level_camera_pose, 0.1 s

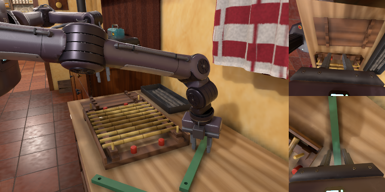R 175 409 609, 11 97 22, 89 0 -45, 37. L -207 288 1027, 8 98 -18, 92 -1 40, 36. Base. Camera 430, -1 35 94, 100 3 0
R544602402511597522589500455037 L448572507508598482592499540036 B500500500

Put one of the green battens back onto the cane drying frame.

R544604402511597522589500455002
